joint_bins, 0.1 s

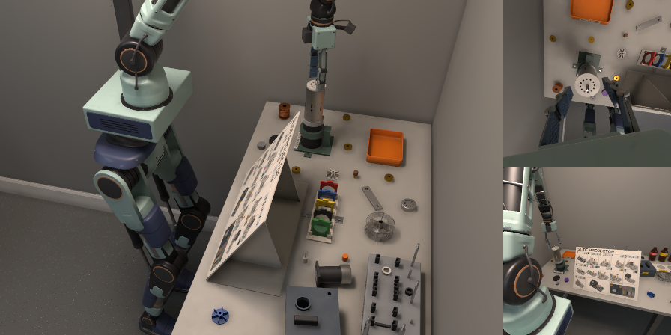R joints -9 30 25 97 -14 56 12, 476 239 254, 0 1 -100, 47 -88 0, 71. Torso joints 427. Base. Camera 697 -1123 1109, -22 71 -66, 95 30 0

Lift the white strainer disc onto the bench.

128 129 128 128 128 128 128 131 128 128 128 128
